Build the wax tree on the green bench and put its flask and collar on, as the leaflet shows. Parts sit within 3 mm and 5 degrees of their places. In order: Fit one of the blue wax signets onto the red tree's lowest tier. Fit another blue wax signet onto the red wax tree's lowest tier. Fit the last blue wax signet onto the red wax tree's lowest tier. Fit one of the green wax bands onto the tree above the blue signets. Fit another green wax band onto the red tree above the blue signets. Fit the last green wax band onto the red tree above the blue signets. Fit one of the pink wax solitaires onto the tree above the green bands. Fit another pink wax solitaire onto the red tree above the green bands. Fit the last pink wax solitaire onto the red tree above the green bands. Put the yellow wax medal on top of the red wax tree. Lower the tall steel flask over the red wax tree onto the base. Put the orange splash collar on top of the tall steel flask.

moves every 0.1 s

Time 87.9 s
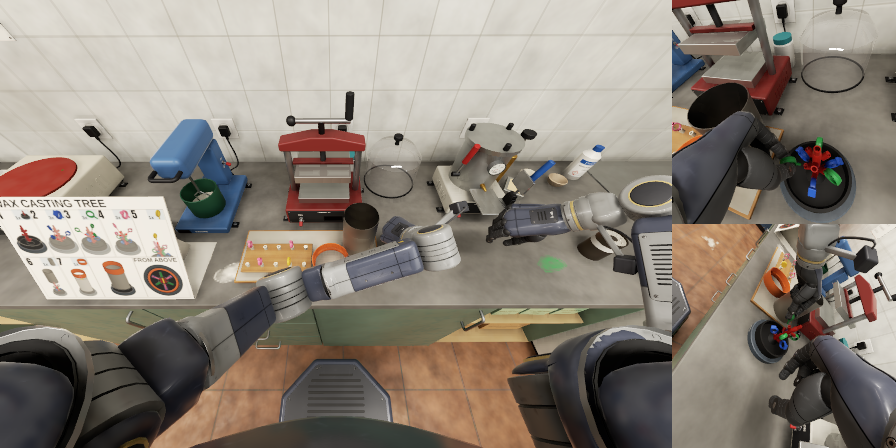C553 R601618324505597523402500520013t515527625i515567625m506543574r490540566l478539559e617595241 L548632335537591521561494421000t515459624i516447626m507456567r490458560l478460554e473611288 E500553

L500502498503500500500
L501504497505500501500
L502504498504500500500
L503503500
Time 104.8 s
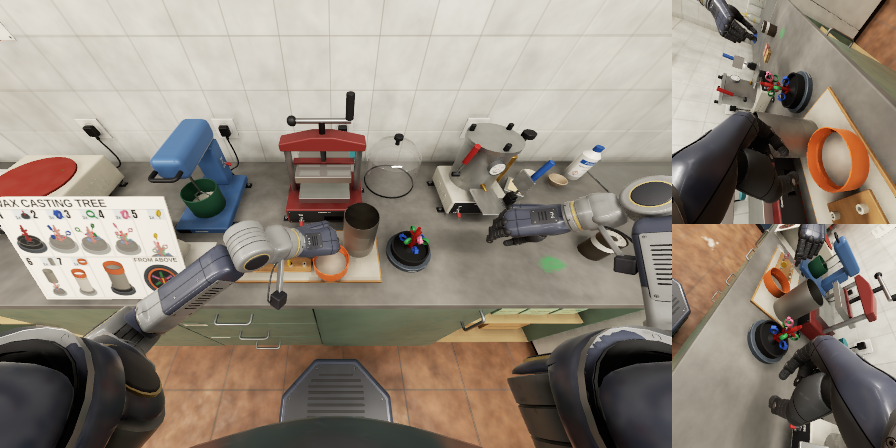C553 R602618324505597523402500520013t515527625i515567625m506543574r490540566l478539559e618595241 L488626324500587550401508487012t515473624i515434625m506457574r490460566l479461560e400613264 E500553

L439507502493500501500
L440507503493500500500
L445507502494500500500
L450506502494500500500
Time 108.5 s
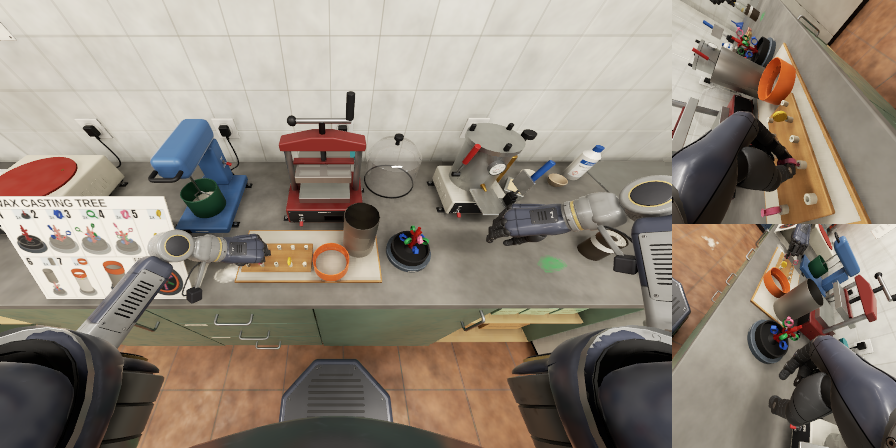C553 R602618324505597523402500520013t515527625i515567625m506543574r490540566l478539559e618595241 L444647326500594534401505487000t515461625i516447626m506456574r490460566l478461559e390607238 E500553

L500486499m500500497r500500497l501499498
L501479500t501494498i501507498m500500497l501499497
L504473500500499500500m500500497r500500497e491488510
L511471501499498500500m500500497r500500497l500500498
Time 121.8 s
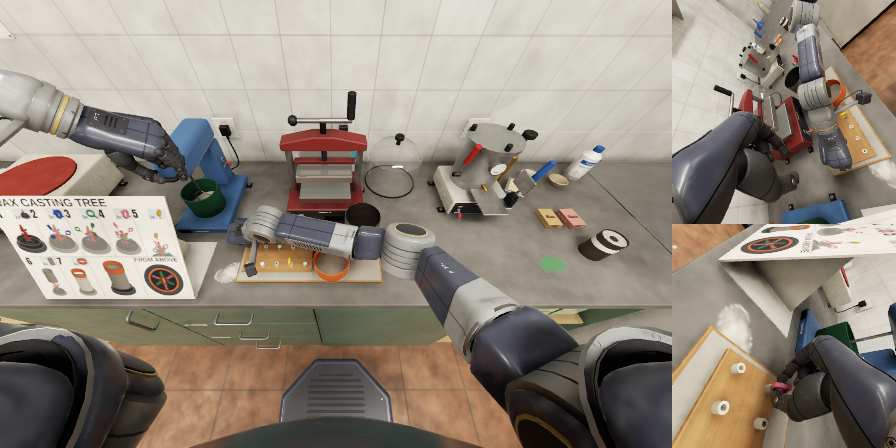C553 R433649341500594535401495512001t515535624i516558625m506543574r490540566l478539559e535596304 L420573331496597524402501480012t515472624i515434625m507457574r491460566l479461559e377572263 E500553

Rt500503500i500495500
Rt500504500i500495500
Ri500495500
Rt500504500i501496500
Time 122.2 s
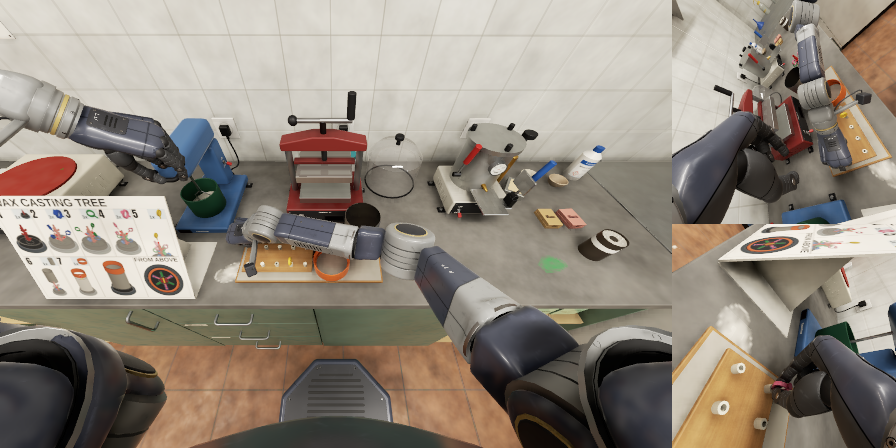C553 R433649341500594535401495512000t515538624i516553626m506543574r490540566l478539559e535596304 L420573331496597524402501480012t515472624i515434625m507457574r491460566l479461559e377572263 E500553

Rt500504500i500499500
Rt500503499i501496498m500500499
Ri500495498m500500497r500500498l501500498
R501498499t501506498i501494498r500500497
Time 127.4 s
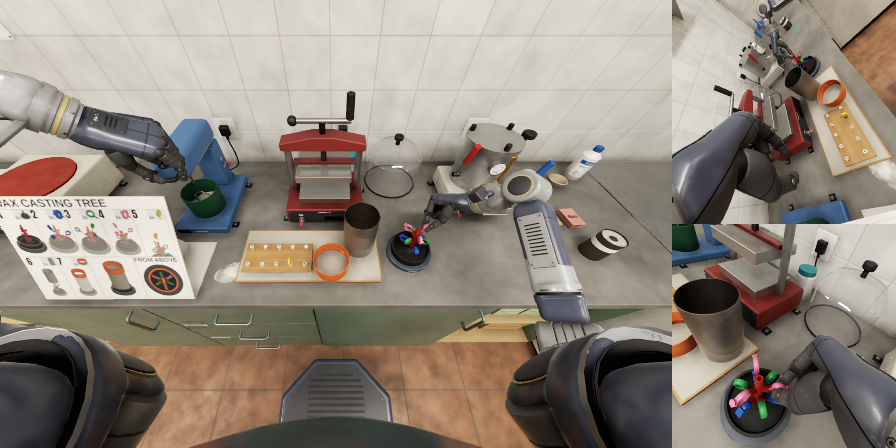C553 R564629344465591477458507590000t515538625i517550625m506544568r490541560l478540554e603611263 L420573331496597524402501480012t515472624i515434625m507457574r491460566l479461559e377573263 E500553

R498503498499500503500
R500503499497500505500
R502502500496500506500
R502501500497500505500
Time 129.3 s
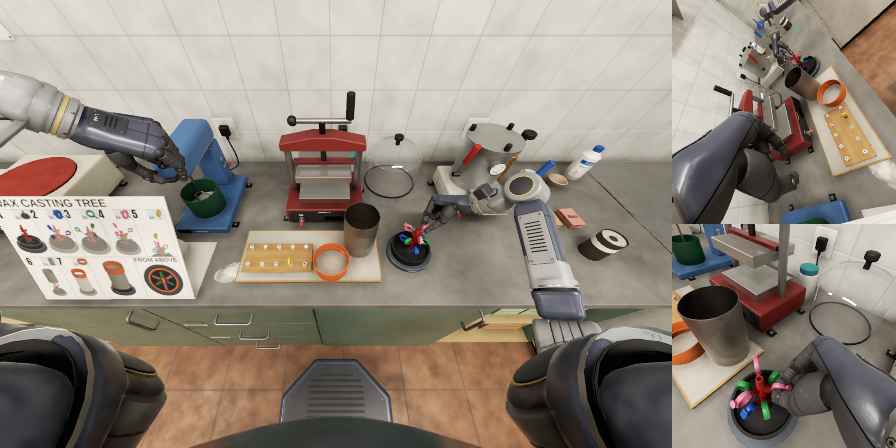C553 R564630344457586471457509590000t515536625i516553626m506544568r490541560l478540554e602611264 L420573331496597524402501480012t515472624i515434625m507457574r491460566l479461559e377573263 E500553

Rt500488499i498514499m500500503r500500502l500500502
Rt500491499i498515500m500499505l501498503
Rt501495500m500500502r500500503
Ri500504499m500500502l501499503
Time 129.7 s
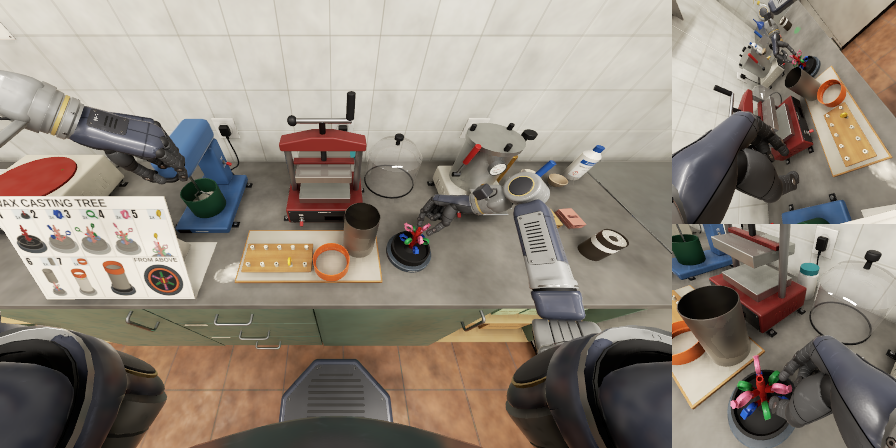C553 R564630344457586471457509590014t515526624i515567626m506544572r490541563l479539557e602611264 L420573331496597524402501480012t515472624i515434625m507457574r491460566l479461559e377573263 E500553

Rt500501500m500500502r500500502
Rm500500502r500500502
Rm500500502
Rr500499501l500500501
R501499499r500499501
R504492501
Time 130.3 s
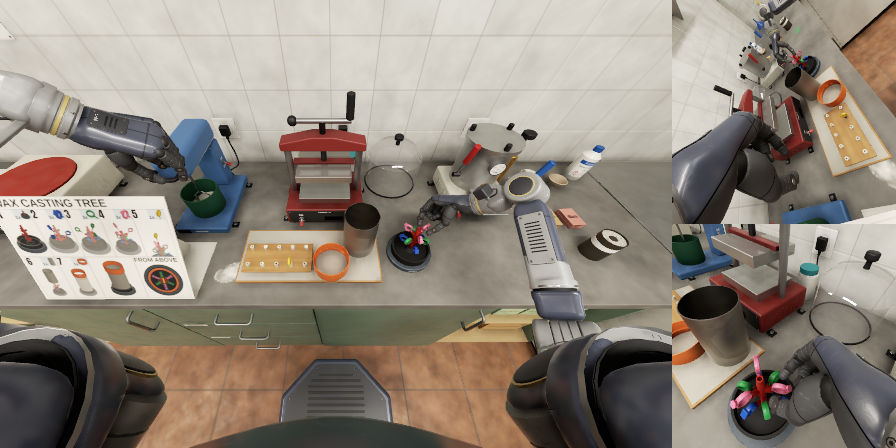C553 R564630344457586471457509590013t515528624i515566625m506544574r490540566l479539560e602611264 L420573331496597524402501480012t515472624i515434625m507457574r491460566l479461559e377573263 E500553

R508484504
R510477506
R510474506
R502478503502498500500
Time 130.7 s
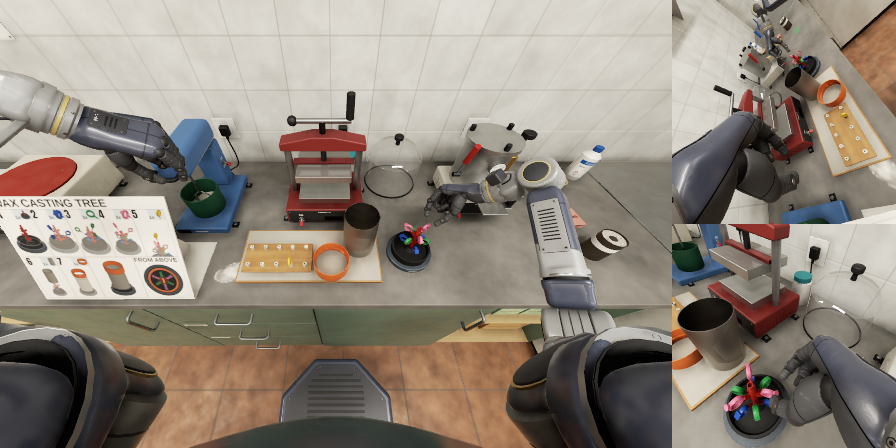C553 R568621347457586472457509590013t515528624i515567625m506544574r490540566l479539560e605606268 L420573331496597524402501480012t515472624i515434625m507457574r491460566l479461559e377573263 E500553

R492483500503496499500
R485488497504495498500e502495504
R480492495505494498500
R473494493506492497500
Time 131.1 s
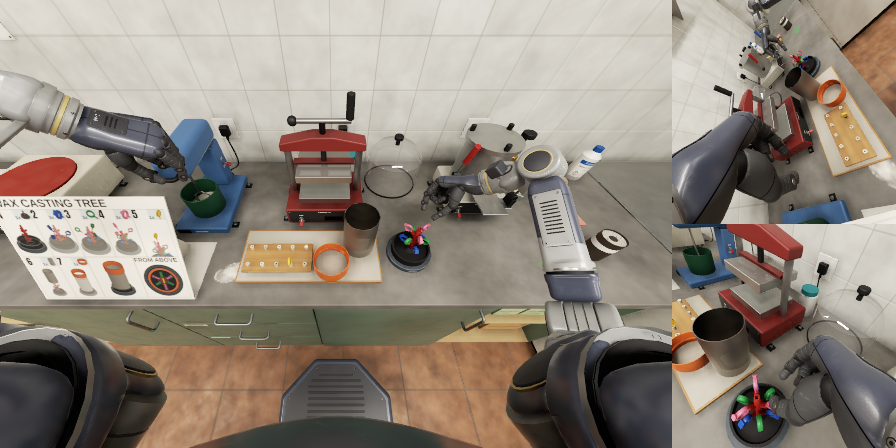C553 R562616347462588474451504587013t515528624i515567625m506544574r490540566l479539560e605604270 L420573331496597524402501480012t515472624i515434625m507457574r491460566l479461559e377573263 E500553

R466494492508490496500
R456493490510487495500
R446492487512484494500e492501512
R440493485513483493500e491498516
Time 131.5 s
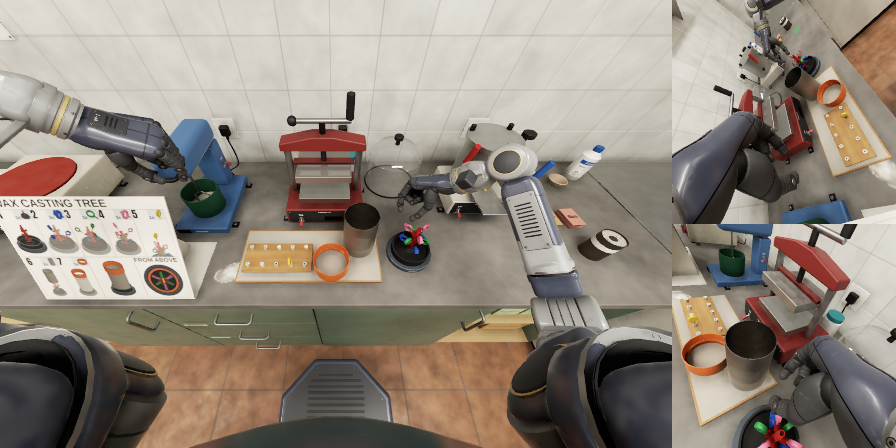C553 R543613343474595481434497575013t515528624i515567625m506544574r490540566l479539560e602606273 L420573331496597524402501480012t515472624i515434625m507457574r491460566l479461559e377573263 E500553

R439494485514483493500e488497521
R439497485514482493500e485497524
R439501485514482494500e481496526
R439506485513482494500e478496526
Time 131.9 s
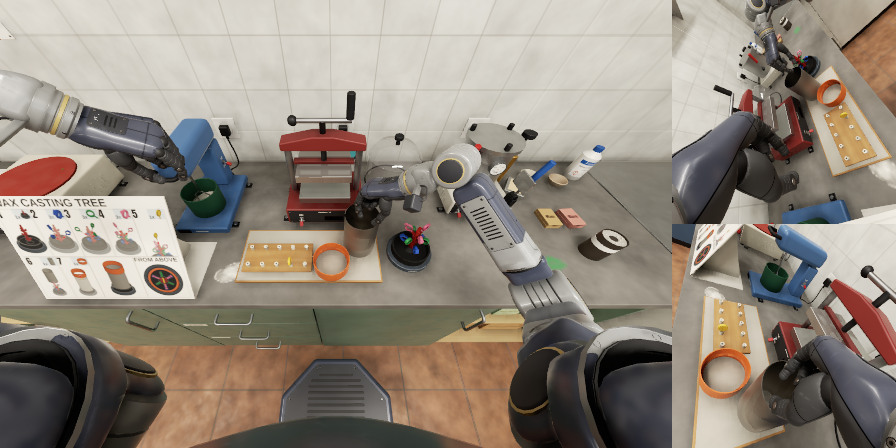C553 R517612337488599496416492553013t515528624i515567625m506544574r490540566l479539560e596604284 L420573331496597524402501480012t515472624i515434625m507457574r491460566l479461559e377572263 E500553

R440511485513482493500e475496526
R442516485514483493500e471497524
R444520485514483494500e470498521
R446523485512484495500e469499519
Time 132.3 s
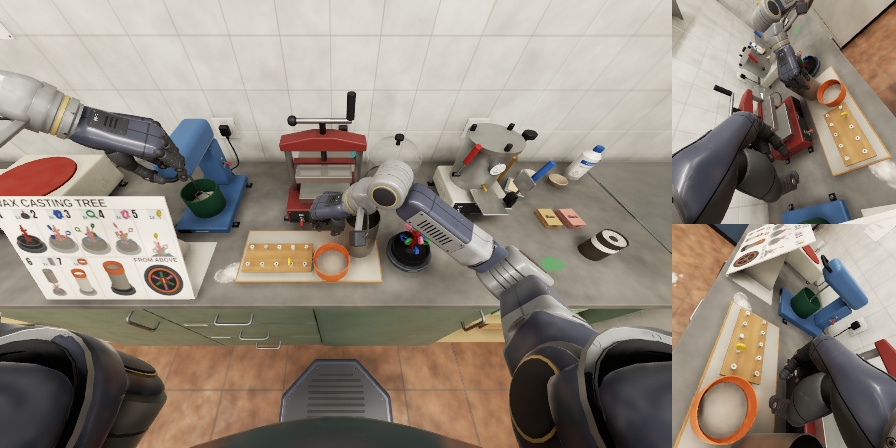C553 R490619332497599515404493527013t515528624i515567625m506544574r490540566l479539560e584602295 L420573331496597524402501480012t515472624i515434625m507457574r491460566l479461559e377573263 E500553

R450523486511485495500
R458521489511487495500
R465520491509489496500
R474523493506492497500
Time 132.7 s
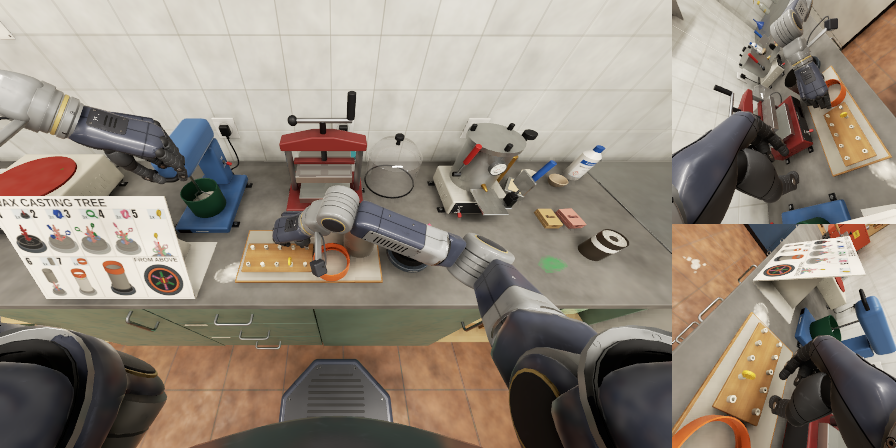C553 R471629327501596530400499505013t515528624i515567625m506544574r490540566l479539560e570601301 L420573331496597524402501480012t515472624i515434625m507457574r491460566l479461559e377572263 E500553

R483526495505495498500
R491523496503497500500
R497518497
R501510499
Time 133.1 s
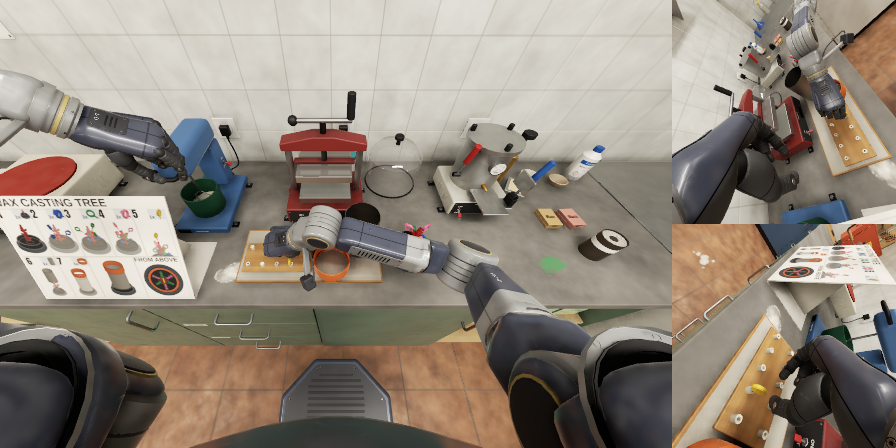C553 R465639326500594534400500500013t515528624i515567625m506544574r490540566l479539560e566605299 L420573331496597524402501480012t515472624i515434625m507457574r491460566l479461559e377572263 E500553

hold
hold
hold
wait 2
R502499499
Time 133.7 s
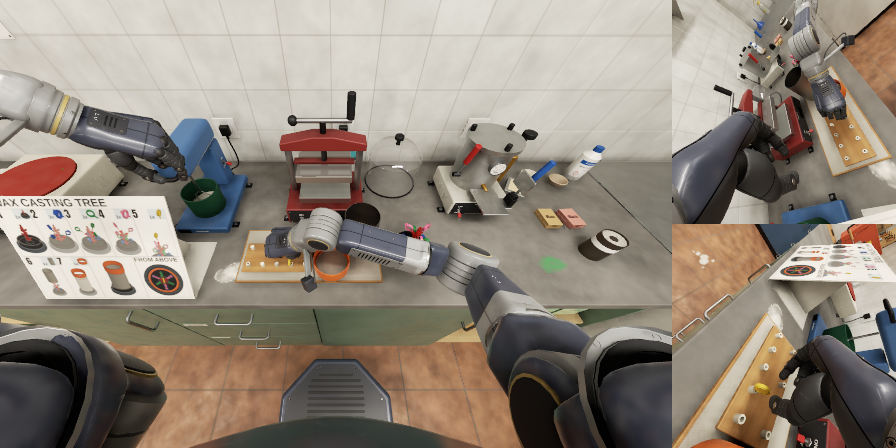C553 R465640326500594534400500500013t515528624i515567625m506544574r490540566l479539560e566605299 L420573331496597524402501480012t515472624i515434625m507457574r491460566l479461559e377572263 E500553

Re501495503
hold
R501499500
hold
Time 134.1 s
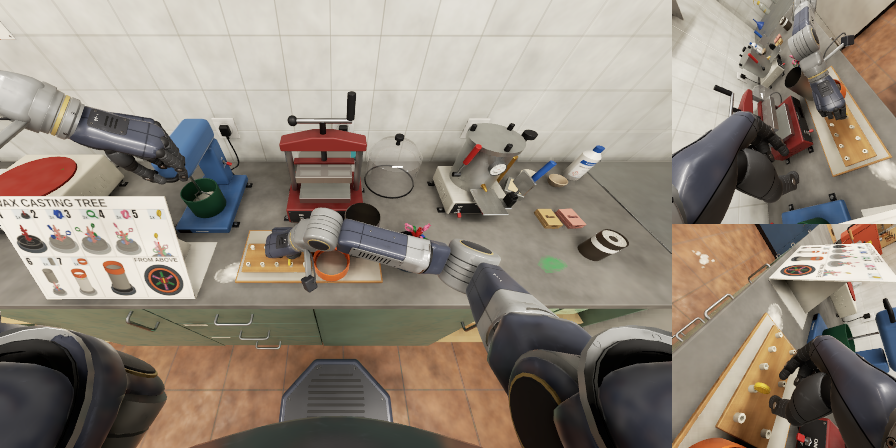C553 R465640326500594534400500500013t515528624i515567625m506544574r490540566l479539560e567604300 L420573331496597524402501480012t515472624i515434625m507457574r491460566l479461559e377573263 E500553

R501500499t500502500i500497500
R501504499501499500500t500504499m500500499r500500499l500501499
R502508499t500502500i500498500m500499500r500501500l500501500
R502512499t500503499i500498499m500500499
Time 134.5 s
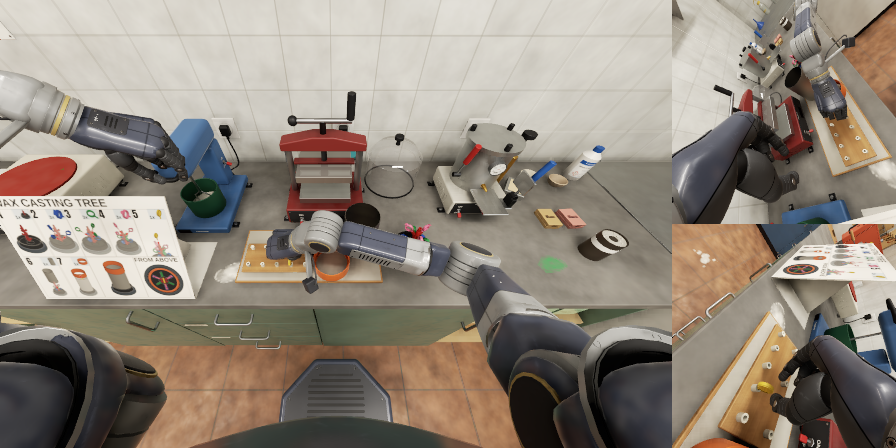C553 R466642326500594534400500499009t515530624i515564625m506543574r490540566l479539559e567605299 L420573331496597524402501480012t515472624i515434625m507457574r491460566l479461559e377573263 E500553

R501514499t500505499i500496499m500500497r500500498l500500498
R501513499t500501500i500499500m500501500r500499500l500499500
R501510499t500503500i500497500m500500499r500500498l500500498
R501506498m500500497r500500497l501501498
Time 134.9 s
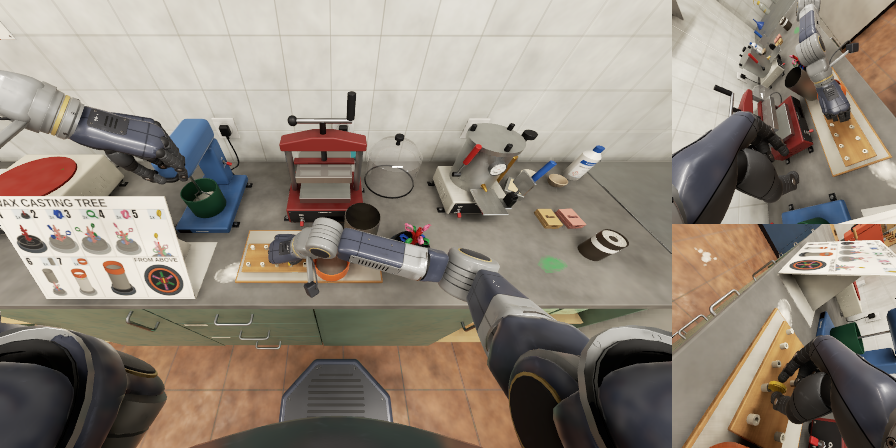C553 R466648326500594534400500499004t515533624i516561625m506544572r490540564l478539558e567608297 L420573331496597524402501480012t515472624i515434625m507457574r491460566l479461559e377573263 E500553

Rt500497501i499502501m500500502r500500501l501500501
R501499499m500500502l500500502
Rr500500502
Rt500504500i500496500m500500501r500500501l500500501
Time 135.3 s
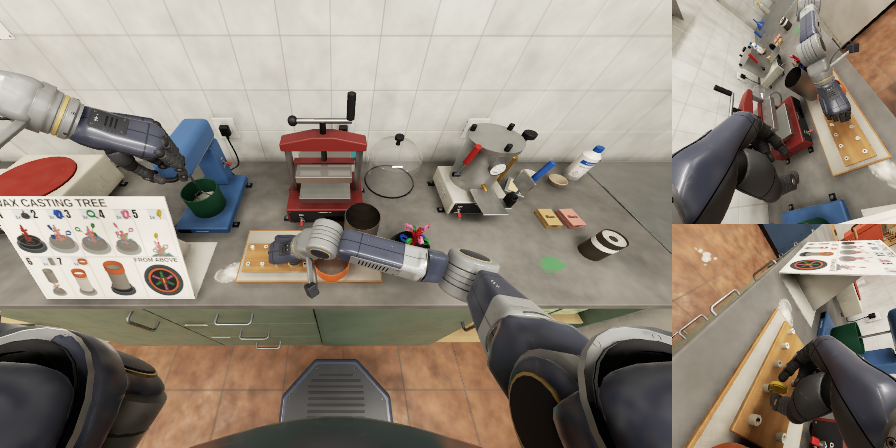C553 R466648326500594534400500499008t515530625i515564626m506544573r490540565l478539559e567608296 L420573331496597524402501480012t515472624i515434625m507457574r491460566l479461559e377573263 E500553

Rt500506500i501494500
Rt500506500i501494500
Rt500505500i501494500
Rt500505500i500494500
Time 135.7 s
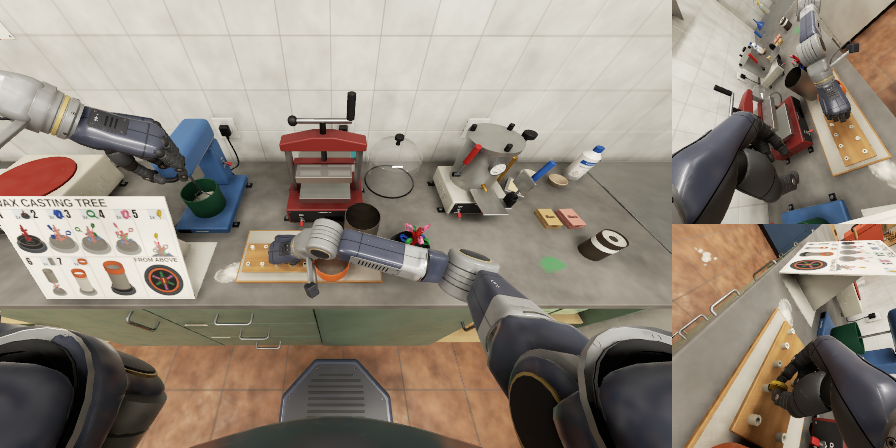C553 R466648326500594534400500499000t515537625i516556626m506543574r490540566l479539560e567608297 L420573331496597524402501480012t515472624i515434625m507457574r491460566l479461559e377573263 E500553

Rt500505500i501494500
Rt500502499i500497499
Rt501506498i501493497m500500499r500500499l500500499
Rt501507497i501494497m500500497r500500497l500500497
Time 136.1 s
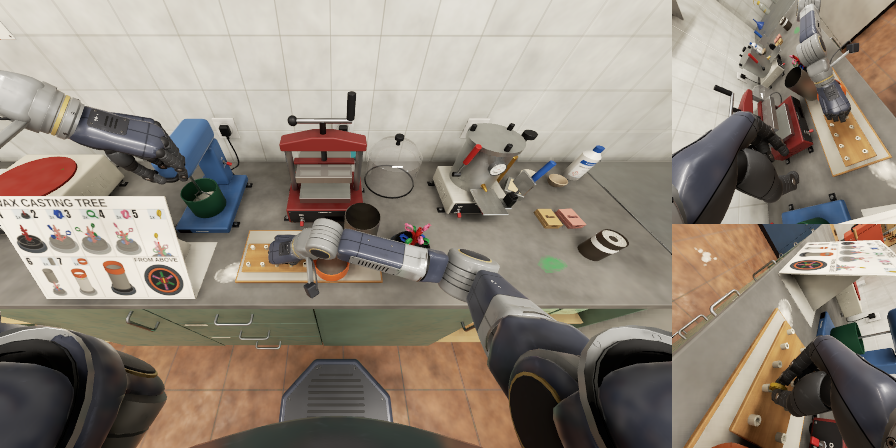C553 R466648326500594534400500499000t515537625i516552626m506544573r490540565l479539559e567608297 L420573331496597524402501480012t515472624i515434625m507457574r491460566l479461559e377573263 E500553

R501497499i501496498
R501493499i501497498m500500497r500500497l501500497
R502488499t501508498m500500497r500500497l501501498
R502484499
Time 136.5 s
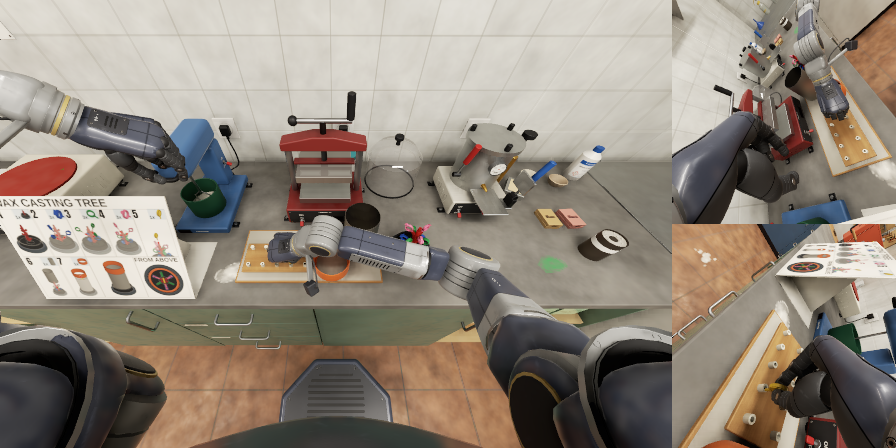C553 R466644326500594534400500499000t515536625i517552626m506544569r490540561l479540556e567607297 L420573331496597524402501480012t515472624i515434625m507457574r491460566l479461559e377573263 E500553

R502478500m500500497r500501498l500501498
R505472500
R513468500
R522468502i500498498r499501499l500500499
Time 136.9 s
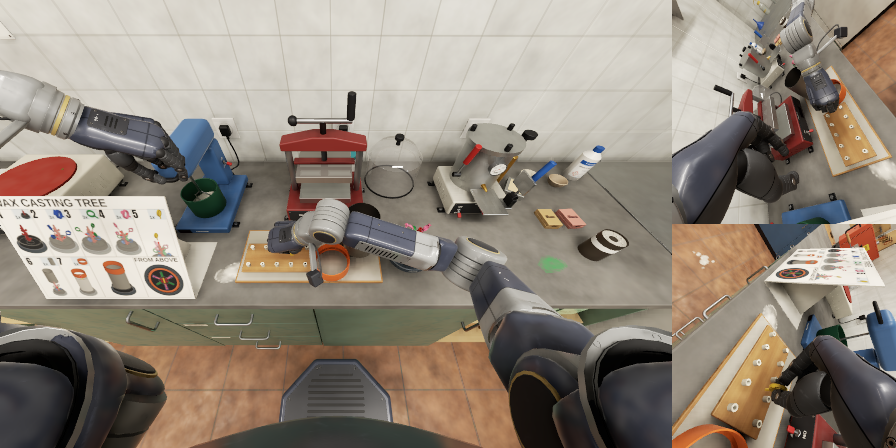C553 R470632327500594535400500499000t515536625i517552626m506544567r491541560l479540554e569603300 L420573331496597524402501480012t515472624i515434625m507457574r491460566l479461559e377573263 E500553

R531472504e524488501
R539476505
R547475506
R553473506
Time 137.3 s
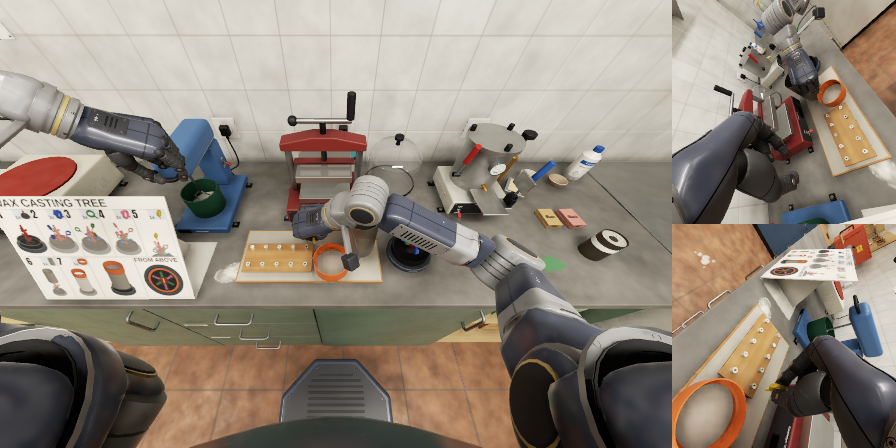C553 R488620329500594535400500499000t515536625i517552626m507544567r490541559l478541553e582599298 L420573331496597524402501480012t515472624i515434625m507457574r491460566l479461559e377573263 E500553

R556473507
R557474508e537490481
R559477508e535491477
R561482508e532495473
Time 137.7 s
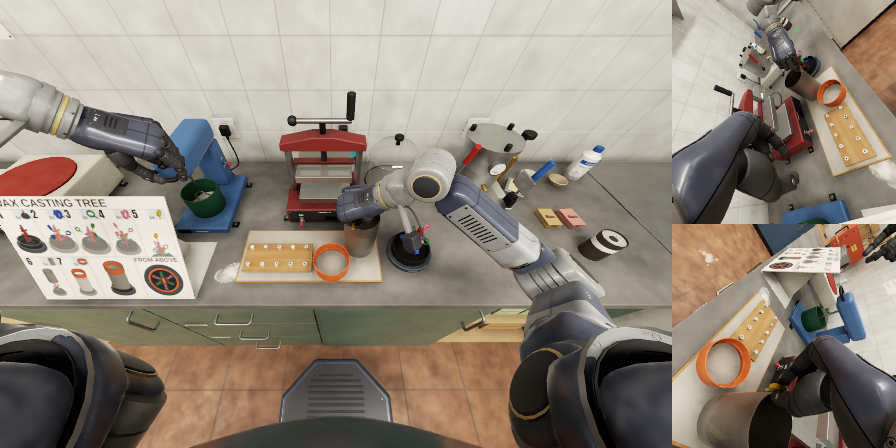C553 R513610333500594535400500499000t515536625i517552626m507544567r490541559l478541553e598596288 L420573331496597524402501480012t515472624i515434625m507457574r491460566l479461559e377573263 E500553

R562489508e528499469
R562494509e523502469
R559497508e519501471
R555498507t502509497i500498499m500501499e515500475
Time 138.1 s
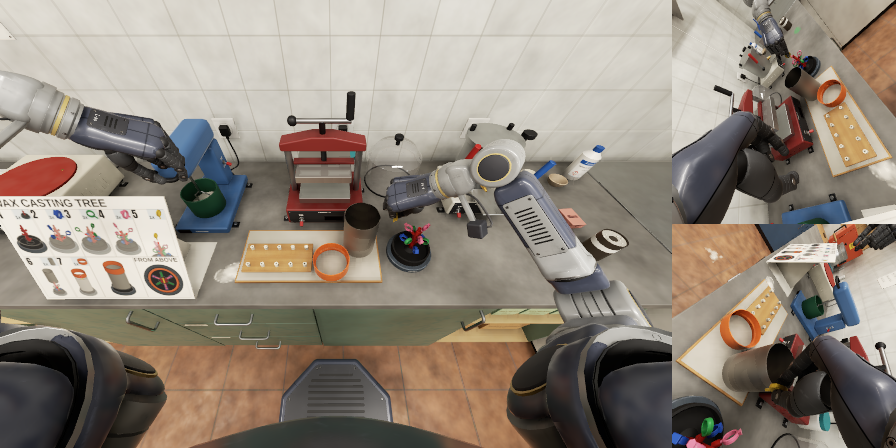C553 R539607337500594535400500499000t515536625i517552626m507544567r490541559l478541553e609596275 L420573331496597524402501480012t515472624i515434625m507457574r491460566l479461559e377573263 E500553

R547499506e511499481
R538501505e507499487
R530507504e504502489
R524513503e501505490
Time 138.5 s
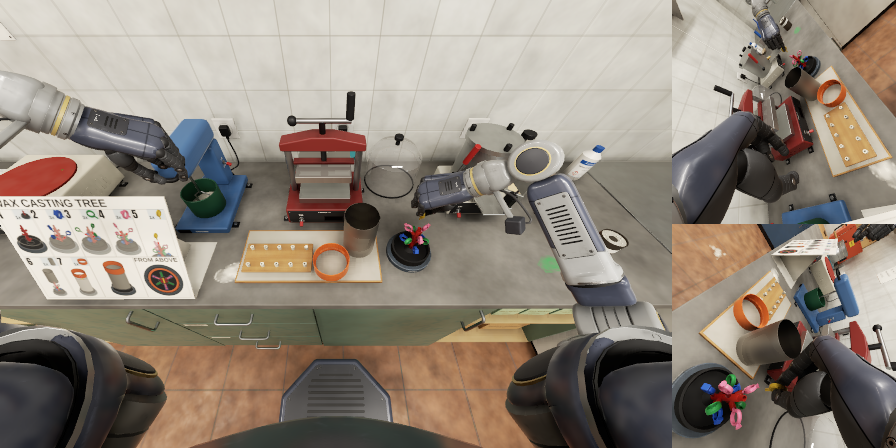C553 R555610340500594534400500499000t515536625i517552626m506545566r490541559l478541553e612597267 L420573331496597524402501480012t515472624i515434625m507457574r491460566l479461559e377573263 E500553

R515516501e499508491
R506516500e498508493
R501510499
R500503499
